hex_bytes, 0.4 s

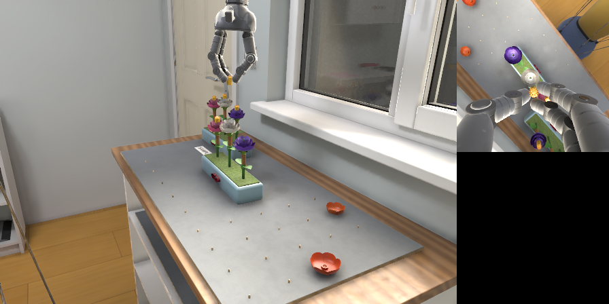R 7 144 987, -8 99 -13, -96 -4 29, 3, tips 0 -15 176, 15 15 179, -15 7 177. Base. Camera 469, 0 35 94, 100 0 0

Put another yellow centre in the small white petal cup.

7D97DBBDF84281161EFFF800800800800800800800800800800800800
